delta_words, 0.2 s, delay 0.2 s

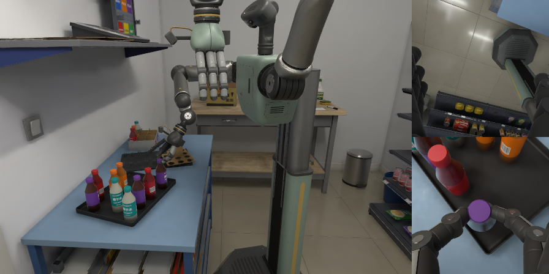R -212 487 1116, -53 76 -36, -56 0 83, 20, tips 0 -20 145, 23 91 139, 0 18 146, -23 89 140. L 3 95 647, 0 100 0, -18 0 98, 126, tips 0 76 145, 23 -74 147, 0 -74 147, -23 -74 147. Base. Camera 636, 0 32 95, 100 1 0

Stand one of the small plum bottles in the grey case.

R left 9 up 46 away 21 cw 2 close 15t500517493i500494504m500475489r500501500 L right 0 B500500500
